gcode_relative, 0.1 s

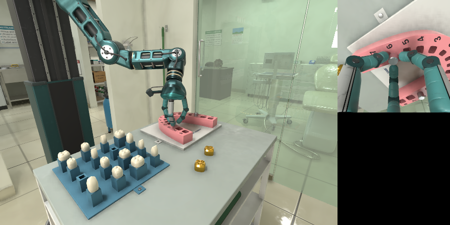R 491 166 66, -1 0 -100, -39 92 1, 22, tips 0 -20 152, 17 10 152, -16 9 152. Base. Camera 875 -359 321, -58 75 -32, 79 61 -2

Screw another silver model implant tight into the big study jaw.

G91 G1 X-0.1 Y0.4 Z-0.1 A0.1 B0.4 C12.9 S22.9
